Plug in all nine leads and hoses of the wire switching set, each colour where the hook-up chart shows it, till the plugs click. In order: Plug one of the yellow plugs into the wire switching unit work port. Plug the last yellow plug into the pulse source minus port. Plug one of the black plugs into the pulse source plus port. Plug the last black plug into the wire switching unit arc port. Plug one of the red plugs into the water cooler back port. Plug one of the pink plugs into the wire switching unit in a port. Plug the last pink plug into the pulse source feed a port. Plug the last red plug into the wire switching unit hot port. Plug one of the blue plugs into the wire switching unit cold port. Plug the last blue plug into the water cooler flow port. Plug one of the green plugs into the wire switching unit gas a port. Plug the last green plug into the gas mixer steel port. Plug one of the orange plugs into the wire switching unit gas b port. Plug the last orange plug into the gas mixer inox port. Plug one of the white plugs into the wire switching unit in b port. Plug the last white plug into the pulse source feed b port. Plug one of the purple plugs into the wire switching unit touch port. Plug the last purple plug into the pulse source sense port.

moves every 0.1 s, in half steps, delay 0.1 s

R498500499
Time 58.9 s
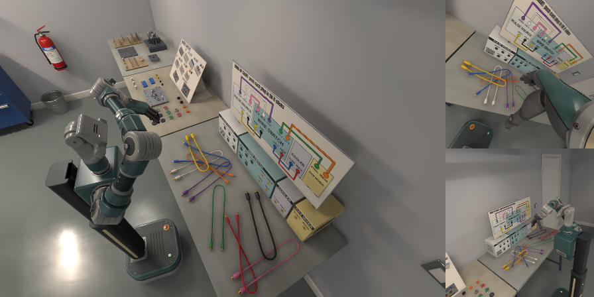C549 R406665436500600501596500529096t515488623i521606624m504606625r487607622l472604602e431628363

R498496499
R497488501e500488500
R496476501e500474500
R496464501e502462501
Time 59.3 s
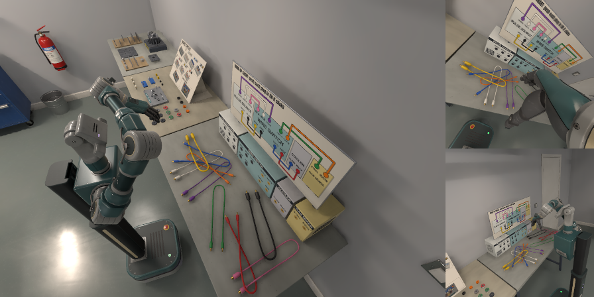C549 R406663436500600501596500529096t515488623i521606624m504606625r487607622l472604602e431627363

R496456499e500458500
R498446499e498456499
R498448499e498456499
R498454499e500456500
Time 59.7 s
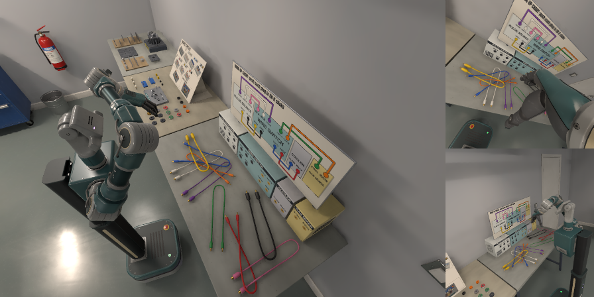C549 R406653436500600501596500529096t515488623i521606624m504606625r487607622l472604602e431619363

R497458501e500456500
R497458501e500458500
R496456499e500458500
R496460499e502458501
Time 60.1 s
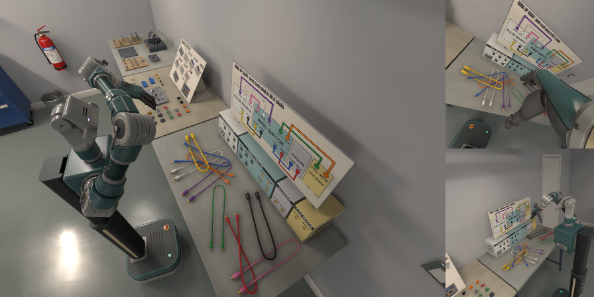C549 R406644436500600501596500529096t515488623i521606624m504606625r487607622l472604602e430609363

R498456499e500456500
R497456501e500458500
R497460501e500460500
R496462501e502460501
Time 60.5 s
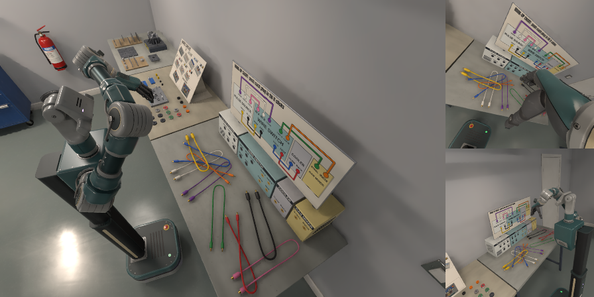C549 R406635436500600501596500529096t515488623i521606624m504606625r487607622l472604602e430600363

R496456499e502458501
R496456499e502458501
R498458499e500458500
R497460501e500458500
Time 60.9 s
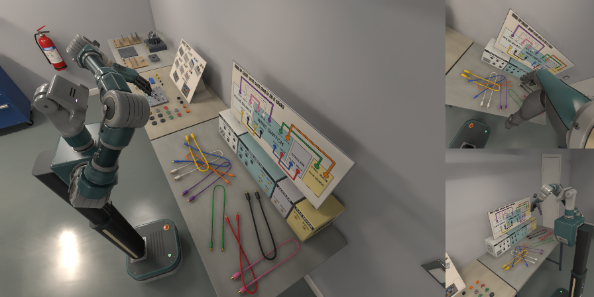C549 R406626436500600501596500529096t515488623i521606624m504606625r487607622l472604602e431591363

R497466501e502460501
R496476501e504466501
hold
hold
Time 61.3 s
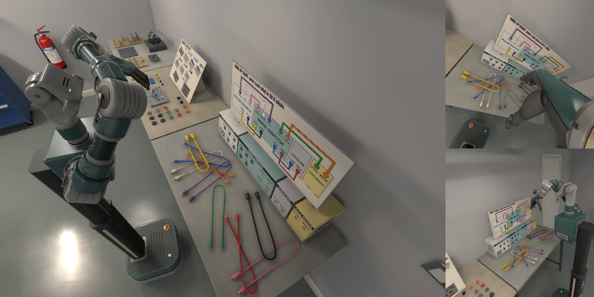C549 R406619436500600501596500529096t515488623i521606624m504606625r487607622l472604602e431583363

hold
hold
hold
hold
R498498499 B500505503
